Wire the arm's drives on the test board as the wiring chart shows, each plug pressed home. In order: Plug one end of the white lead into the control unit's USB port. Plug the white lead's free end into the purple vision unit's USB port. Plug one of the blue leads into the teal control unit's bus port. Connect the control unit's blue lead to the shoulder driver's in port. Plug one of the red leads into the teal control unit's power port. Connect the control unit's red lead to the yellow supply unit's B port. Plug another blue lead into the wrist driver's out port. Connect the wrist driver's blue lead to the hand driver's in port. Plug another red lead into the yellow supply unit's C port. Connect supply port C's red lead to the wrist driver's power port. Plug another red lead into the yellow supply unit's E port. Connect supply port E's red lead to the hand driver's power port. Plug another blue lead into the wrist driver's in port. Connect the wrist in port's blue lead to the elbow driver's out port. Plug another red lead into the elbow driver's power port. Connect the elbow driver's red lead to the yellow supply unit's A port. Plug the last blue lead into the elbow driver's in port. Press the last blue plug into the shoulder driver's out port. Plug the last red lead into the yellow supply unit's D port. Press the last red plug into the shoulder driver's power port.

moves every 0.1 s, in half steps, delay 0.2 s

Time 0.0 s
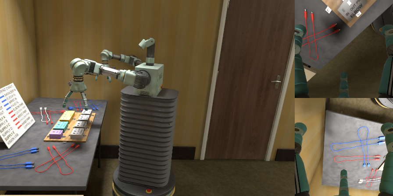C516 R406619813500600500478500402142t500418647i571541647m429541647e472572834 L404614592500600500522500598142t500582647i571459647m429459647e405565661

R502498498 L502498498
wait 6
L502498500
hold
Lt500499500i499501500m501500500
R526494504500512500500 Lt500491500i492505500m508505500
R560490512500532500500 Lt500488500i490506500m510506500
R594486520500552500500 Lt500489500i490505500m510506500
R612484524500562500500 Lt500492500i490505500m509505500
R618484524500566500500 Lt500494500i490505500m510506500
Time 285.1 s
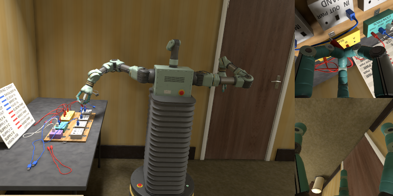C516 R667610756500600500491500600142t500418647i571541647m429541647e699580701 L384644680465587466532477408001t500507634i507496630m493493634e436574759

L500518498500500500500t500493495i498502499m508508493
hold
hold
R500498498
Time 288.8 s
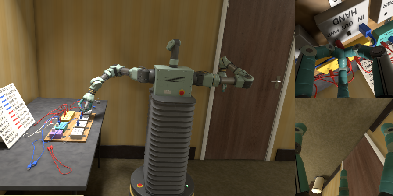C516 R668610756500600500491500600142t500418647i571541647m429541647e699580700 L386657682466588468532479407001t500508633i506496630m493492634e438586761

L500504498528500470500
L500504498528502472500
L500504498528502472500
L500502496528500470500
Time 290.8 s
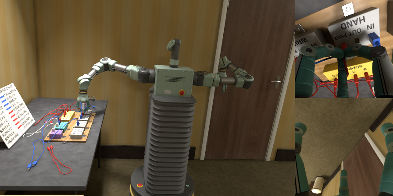C516 R668610756500600500491500600142t500418647i571541647m429541647e699580701 L387659682498600499527500404002t500507633i507496629m492491634e420571737

L502514502
L502506502t500488492m517513486
L502504502t500493494i495504496m511510490
Lt500504498i503499501m500503496
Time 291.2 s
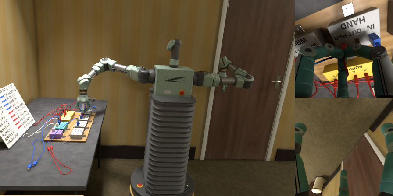C516 R668610756500600500491500600142t500418647i571541647m429541647e699580701 L387659682499600500527500404002t500507633i507495629m492491634e420571737

Lt500512501i509495503m492499498
Lt500513501i511493504m490498499
Lt500510501i508495503m489496501
L502498496t500503499m492497501
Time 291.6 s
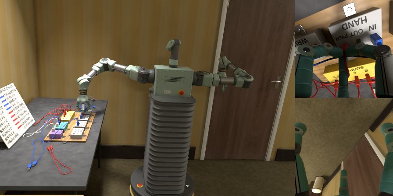C516 R667609756500600500491500600142t500418647i571541647m429541647e699580701 L387660683500600500527500404012t500515633i512493631m489493631e420571737

Lm494497501
Lt500499500
Lm498499501
Lm500499501
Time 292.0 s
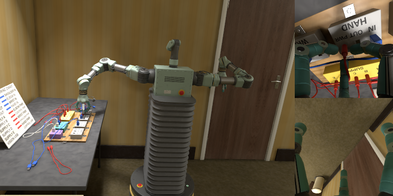C516 R667609756500600500491500600142t500418647i571541647m429541647e699580701 L388660682500600500527500404026t500521632i517490633m480489632e420571737

hold
Lm501500501
Lm501500501
L500492498m502500501
L500462498m502500501
L500426500
L500400500m501501500
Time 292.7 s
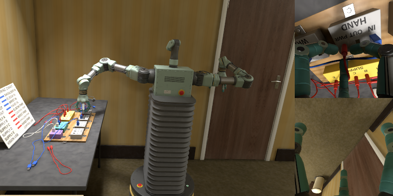C516 R667609756500600500491500600142t500418647i571541647m429541647e699580701 L388659682500600500527500404025t500520633i517490633m482489633e420571737

L502394498
L502404496m500501499
L502422498
L500452498
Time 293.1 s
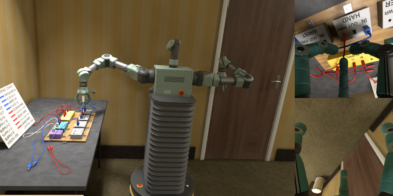C516 R667609756500600500491500600142t500418647i571541647m429541647e699580701 L388642682500600500527500404024t500520633i517490633m483490634e422563739

hold
hold
hold
hold
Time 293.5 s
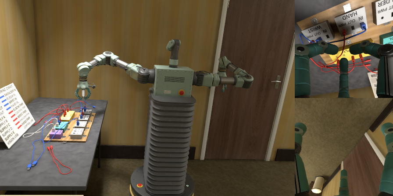C516 R667610756500600500491500600142t500418647i571541647m429541647e699580701 L388634682500600500527500404024t500520633i517490633m483490633e424558739

B505507500
B514519500
B523531500
B528540500
B531544500
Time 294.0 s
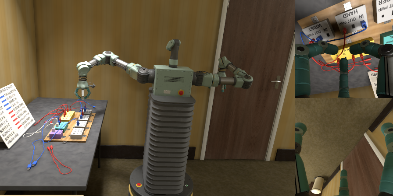C516 R666610757499600500491500600142t500418647i571541647m429541647e695580703 L386633684499600501528501404024t500520633i517490633m483490633e420558742

B531543500
B526536501
B518525501
B508512500
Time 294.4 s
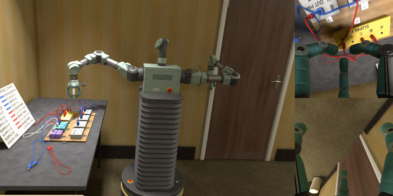C516 R644609770501600499491501600142t500418647i571541647m429541647e677579714 L364635696500600500527500404024t500520633i517490633m483490633e401558753

hold
hold
hold
hold
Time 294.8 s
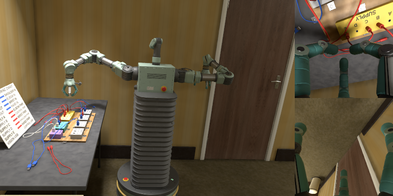C516 R637609773500600499491501600142t500418647i571541647m429541647e669580717 L358634700500600500528500404024t500520633i517490633m483490633e394558757

hold
hold
hold
hold
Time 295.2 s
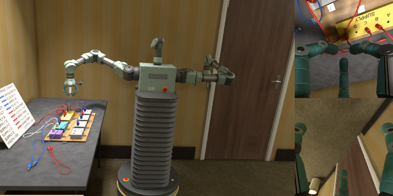C516 R638610774500600500491500600142t500418647i571541647m429541647e669580718 L358634700500600500527500404024t500520633i517490633m483490633e394558757

hold
hold
hold
L500498532492500498500
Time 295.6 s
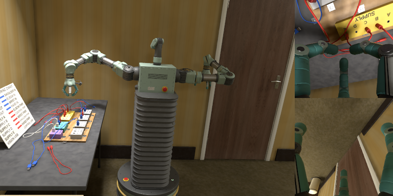C516 R638609773500600500491500600142t500418647i571541647m429541647e669580718 L358634699500600500528500404024t500520633i517490633m483490633e394558756

L498498566484502496500
L498498600478504494500
L500498612476502494500
L500498618474502494500
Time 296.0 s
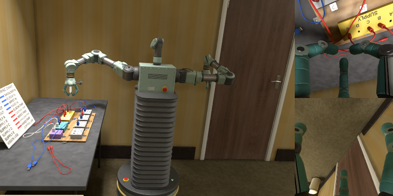C516 R638609773500600500491500600142t500418647i571541647m429541647e669580718 L358634705501600496527496404024t500520633i517490633m483490633e397559762

L498498616474502494500
L498500616474504494500
L498504616474504492500
L498516614474502492500
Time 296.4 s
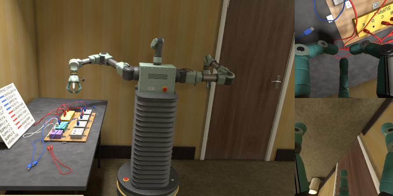C516 R638610774500600499491501600142t500418647i571541647m429541647e669580718 L358634726504598479525479406024t500520633i517490633m483490633e411564778

L498534608474502492500
L498562588474502494500
L498584564476502494500
L498594534478502494500
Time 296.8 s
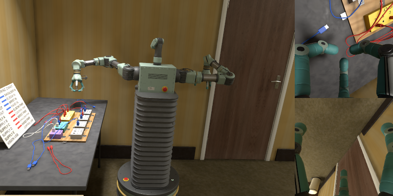C516 R638610773500600500491500600142t500418647i571541647m429541647e669580718 L358637747508592463522462410024t500520633i517490633m483490633e419572786

L498592514482502494500
L500580502488502496500
L500564498
L500538498
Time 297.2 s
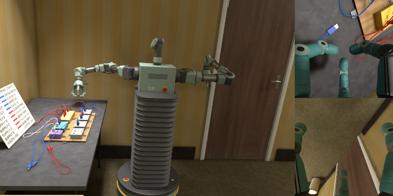C516 R638610773500600500491500600142t500418647i571541647m429541647e669580718 L358653755511585449519447417024t500520633i517490633m483490633e419587787

hold
hold
hold
L518516494
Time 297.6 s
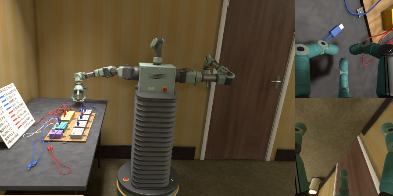C516 R638609773500600500491500600142t500418647i571541647m429541647e669580718 L358662755512584446518445418024t500520633i517490633m483490633e418593785

L532536492502498500500
L538548490e530522514
L530544492
L520538494
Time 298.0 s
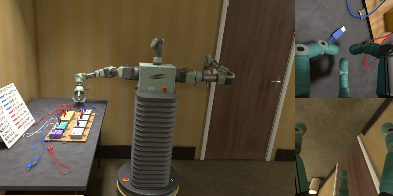C516 R638609773500600500491500600142t500418647i571541647m429541647e669580718 L360665755512584447518446418024t500520633i517490633m483490633e421595786

L512534496
L506528496
L504522498
L502518498
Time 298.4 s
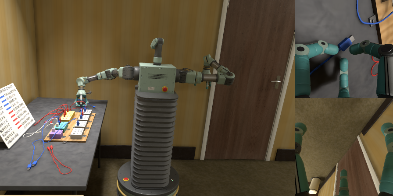C516 R638610773500600500491500600142t500418647i571541647m429541647e669580718 L365672754512584447519446418024t500520633i517490633m483490633e423599787

L500514498
hold
hold
hold
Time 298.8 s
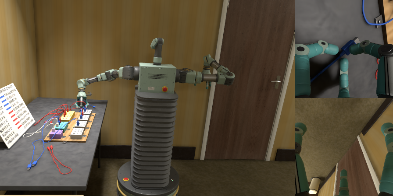C516 R638610773500600500491500600142t500418647i571541647m429541647e669580718 L365676754512584447519446418024t500520633i517491632m483491632e423602787

Lt500495500i496501501m504501501
hold
Lt500495500i496501500m505502500
Lt500501500i495502500m505502500
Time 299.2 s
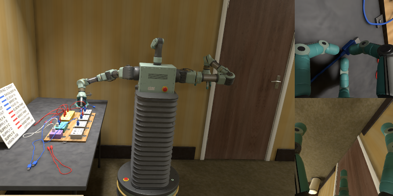C516 R638610773500600500491500600142t500418647i571541647m429541647e669580718 L365676754512584448519446418020t500518633i516492633m484492633e423602787

Lt500501500i495502500m505502500
Li496502500m505502500
Li495502500m501500500
Li495502500
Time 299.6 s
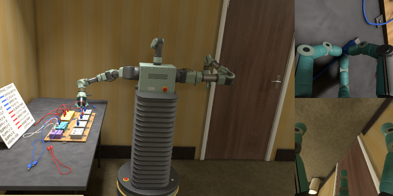C516 R638610773500600500491500600142t500418647i571541647m429541647e669580718 L365676754512584447519446418011t500517632i511494633m489494633e423602787

Li498501500
Lt500498499i497501498m504502498
Lt500496498i496503496m507503496
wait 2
L500498498
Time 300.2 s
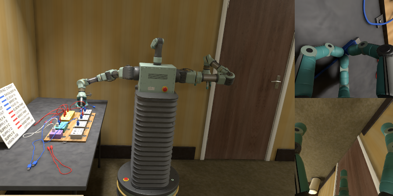C516 R638610773500600500491500600142t500418647i571541647m429541647e669580718 L365677754512584447519446418008t500516632i508496633m491495633e423602787

L500494498
L500488498
L500478498
L500466498t500498500i495502497
L500454498
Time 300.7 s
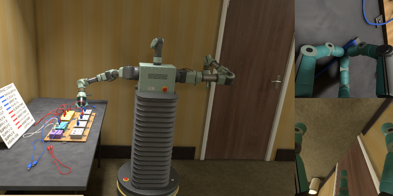C516 R638610773500600500491500600142t500418647i571541647m429541647e669580718 L365676754512584447519446418006t500514631i508497633m491496632e423602787

L500440498m506502497
L500446498i494502497
L500466498
Lt500499500i494502496
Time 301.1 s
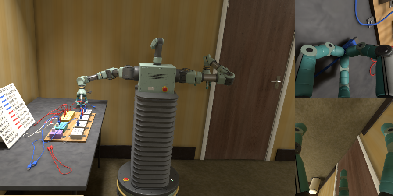C516 R638610773500600500491500600142t500418647i571541647m429541647e669580718 L365669754512584448519446418005t500513631i509497633m491496633e424597788

L500496498
hold
Lt500499500
L500480498t500497499i491503494m509504494
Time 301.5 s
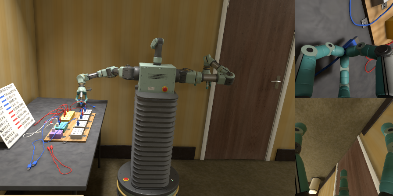C516 R638610773500600500491500600142t500418647i571541647m429541647e669580718 L365664754512584447519446418005t500513631i509497633m491496633e425594789

L500446498t500495498i489504493m511505493
L500410496508500500500i489505492m511505492
L502386494522500500500e502396506
L506380480536502500500t500497499i488504492m512504492e494376498
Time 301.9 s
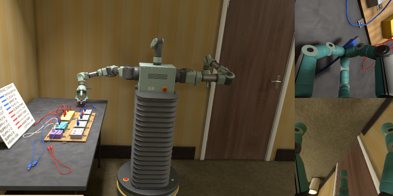C516 R638610773500600500491500600142t500418647i571541647m429541647e669580718 L365659754512584448519446418002t500510630i508498633m492498633e425592790

L512384460546502500500e492368486
L522404432550502500500e482380472
L532432406550502500500
L538460388550502500500
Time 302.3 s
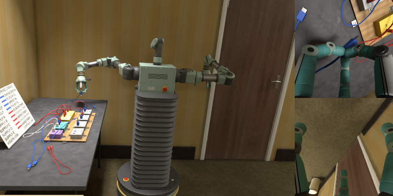C516 R638610773500600500491500600142t500418647i571541647m429541647e669579718 L366638750512594468518467407002t500509630i508499633m492498633e425571790

L542482380550504500500
L542494378550504500500
L544500378550504500500
L542510380550502500500
